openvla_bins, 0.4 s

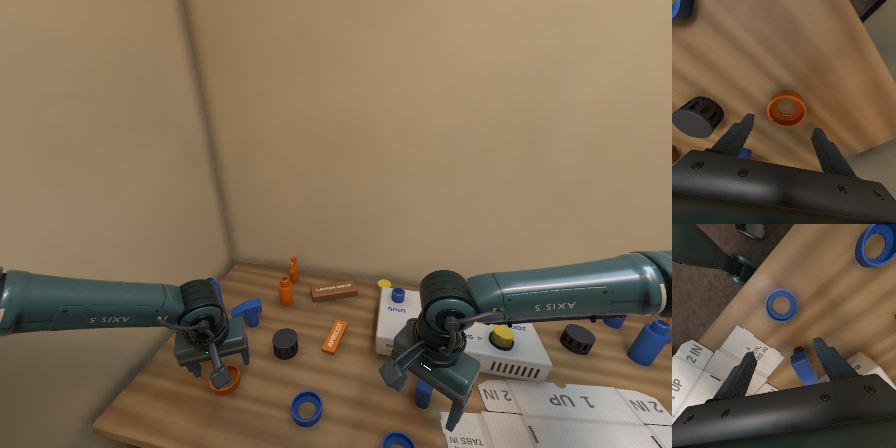R 142 282 464, 1 89 46, -73 -31 61, 80. L -226 277 576, -8 74 66, -95 13 -27, 80. Base. Head -12 27. Camera 562, 0 -89 -46

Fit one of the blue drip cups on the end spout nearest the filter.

106 169 130 128 128 128 185 128 128 128 128 128 128 185 128 128 128 128 128
